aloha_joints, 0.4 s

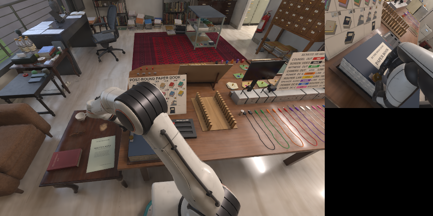R joints -46 39 91 -58 89 113, 523 302 78, 0 0 -100, 22 -98 0, 5, tips 19 46 154, 26 82 156, 9 62 93, -14 58 83, -30 58 75. Torso joints 504. Base. Camera 20 152 802, 68 -5 -73, -8 -100 0
[-0.802, 0.685, 1.589, -1.006, 1.552, 1.968, 0.04, 0.019, 0.046, 0.154, 0.026, 0.082, 0.156, 0.009, 0.062, 0.093, -0.014, 0.058, 0.083, -0.030, 0.058, 0.075, 0.504, 0.000, 0.000, 0.000]

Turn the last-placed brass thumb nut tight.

[-0.740, 0.827, 1.336, -0.924, 1.872, 2.074, 0.00, 0.028, 0.063, 0.147, 0.028, 0.066, 0.147, 0.009, 0.064, 0.089, -0.015, 0.061, 0.080, -0.030, 0.059, 0.073, 0.504, 0.000, 0.000, 0.000]
